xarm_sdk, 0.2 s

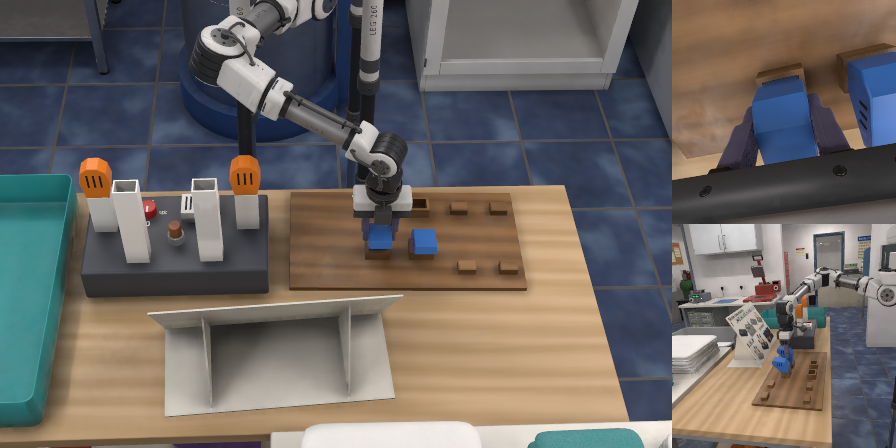R 715 121 80, 0 0 -100, 4 100 0, 43. Base. Camera 1937 -79 1541, -65 6 -76, 6 100 3
arm.set_servo_cartesian([715.0, 121.4, 79.6, 180.0, -0.1, 177.6])
arm.set_gripper_position(334)
base.move(0.0, 0.0, 0.0)

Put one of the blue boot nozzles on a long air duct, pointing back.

arm.set_servo_cartesian([715.7, 115.8, 120.6, 180.0, -0.1, 177.6])
arm.set_gripper_position(257)
base.move(-0.1, 0.0, 0.0)
